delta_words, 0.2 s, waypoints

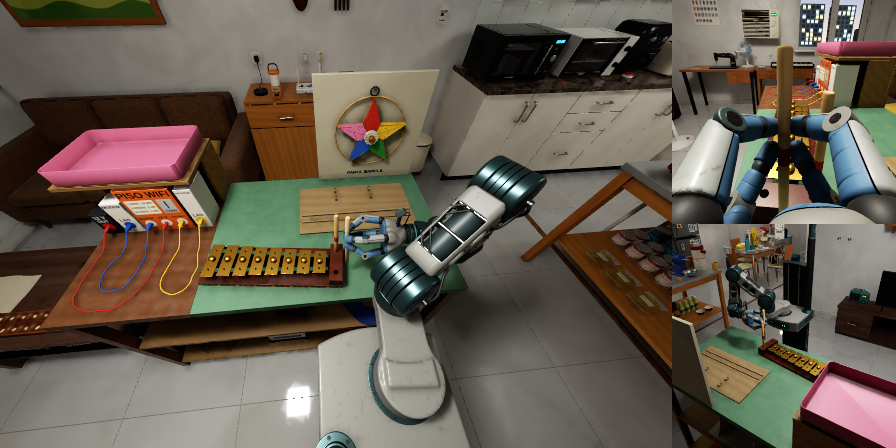R 39 529 388, -100 4 -6, -1 70 71, 20, tips 0 -19 157, 20 0 157, 0 20 158, -20 0 157. Base. Camera 725, 0 77 64, 100 0 0

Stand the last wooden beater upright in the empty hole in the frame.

R left 4 near 10 ccw 1 tipleft 2 close 15t500508497i489500495m500486493r511500495 B500500500
